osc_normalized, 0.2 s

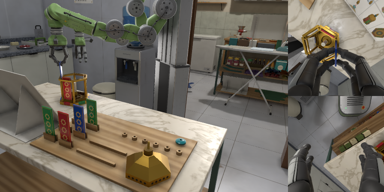R 451 -285 1000, 0 0 -100, 0 100 0, 126, tips 18 -74 147, 18 74 147, -18 74 147, -18 -74 147. L 616 31 1047, -1 1 -100, 97 -23 -1, 0, tips 18 7 146, 18 -8 146, -18 -8 146, -18 7 146. Base. Camera 716 1288 1315, -41 -84 -35, -90 43 3

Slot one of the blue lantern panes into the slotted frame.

[0.000, 0.000, 0.000, 0.000, 0.000, 0.000, -1.00, 0.000, 0.000, 0.000, 0.000, 0.000, 0.000, 0.000, 0.000, 0.000, 0.000, 0.000, 0.000, 0.004, 0.002, -0.195, 0.000, 0.000, 0.000, 1.00, 0.000, 0.000, 0.000, 0.000, 0.000, 0.000, 0.000, 0.000, 0.000, 0.000, 0.000, 0.000, 0.000, 0.000, 0.000]
